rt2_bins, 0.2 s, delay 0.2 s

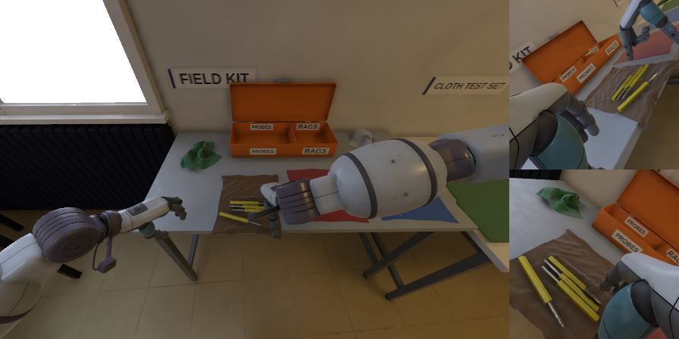R 532 -51 899, -1 0 -100, 98 18 -1, 85, tips 21 -14 152, 22 128 153, 9 54 93. L 489 268 903, 20 -14 -97, -80 56 -24, 50, tips 21 -23 153, 30 -93 155, 6 -93 154. Base. Head 0 45. Camera 196 0 1447, 71 0 -71, 0 -100 0

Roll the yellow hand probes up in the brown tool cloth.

0 129 134 126 128 127 121 88 128 130 129 128 125 129 128 128 128 128 128 128 128 128 128 149 128 128 128 128 128 128 128 128 128 128 128 128 128 128
